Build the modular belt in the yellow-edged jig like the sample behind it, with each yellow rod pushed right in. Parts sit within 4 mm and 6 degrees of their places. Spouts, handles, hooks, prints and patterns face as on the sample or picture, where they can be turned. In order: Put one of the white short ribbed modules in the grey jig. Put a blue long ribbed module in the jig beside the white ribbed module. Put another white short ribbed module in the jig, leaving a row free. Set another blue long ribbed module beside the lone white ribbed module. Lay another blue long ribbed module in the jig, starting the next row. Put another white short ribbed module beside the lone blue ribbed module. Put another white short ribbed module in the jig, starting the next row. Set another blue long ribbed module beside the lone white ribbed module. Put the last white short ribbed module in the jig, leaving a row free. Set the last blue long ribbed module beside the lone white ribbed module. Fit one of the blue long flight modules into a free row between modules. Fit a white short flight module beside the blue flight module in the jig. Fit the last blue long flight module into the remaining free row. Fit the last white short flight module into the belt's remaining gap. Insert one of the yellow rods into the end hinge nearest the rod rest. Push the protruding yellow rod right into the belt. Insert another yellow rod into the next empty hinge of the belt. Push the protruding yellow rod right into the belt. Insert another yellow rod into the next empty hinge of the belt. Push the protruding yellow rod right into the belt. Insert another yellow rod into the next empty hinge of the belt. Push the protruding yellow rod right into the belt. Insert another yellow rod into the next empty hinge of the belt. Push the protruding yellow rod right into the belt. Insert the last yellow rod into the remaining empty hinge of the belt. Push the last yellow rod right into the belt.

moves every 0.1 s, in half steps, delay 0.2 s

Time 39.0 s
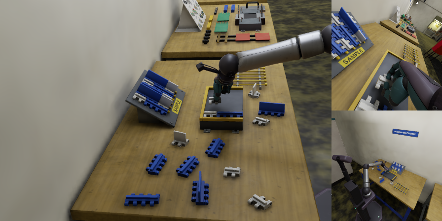C527 R535673605480598507517497598001t517536606i519558608m507545562r490543556l478542551e627602553

R499498504t501503499i501496498m500500501
Rr499500501l501500501
hold
Rm500500501
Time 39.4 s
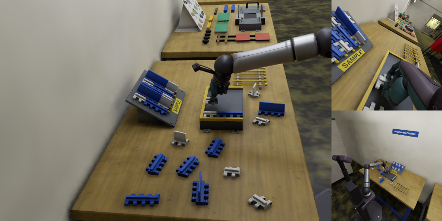C527 R534673606480598507519497598001t517536606i519558608m507545563r490543556l478542551e625603554

hold
hold
R504496501
hold
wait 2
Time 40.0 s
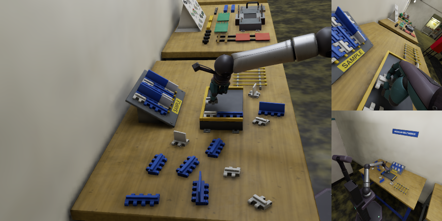C527 R534673606480598507519497598001t517536606i519558608m507545564r489543557l478542552e626603554

R500508500500504500500
R500516498500508502500
R500522498
R502520500
R502518500
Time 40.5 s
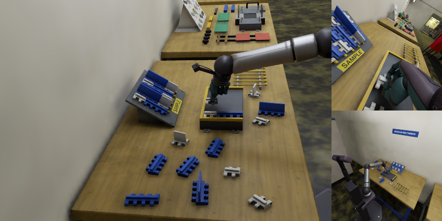C527 R534675606479598508521497598001t517536606i519558608m507545564r489543557l478542552e624604553

R502518500
R502514500
R502510502
hold
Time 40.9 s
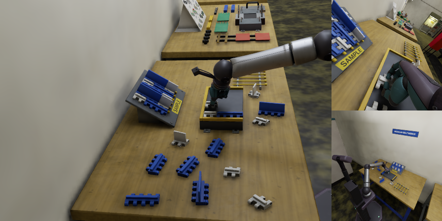C527 R534678606479598508522497597001t517536606i519558608m507545564r489543557l478542552e624606553

hold
hold
hold
Rt500502499i500497498
Rt500501500i500499500
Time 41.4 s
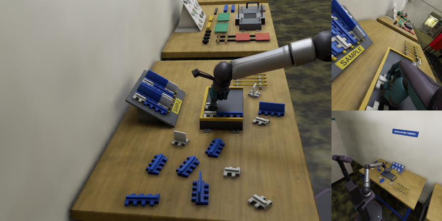C527 R534679606479597508522497597001t518536606i519558608m507545564r489543557l478542552e623606553

Rt500499500i500501500
R504498501t500496501i500503500
Rt500496500i500504500
hold
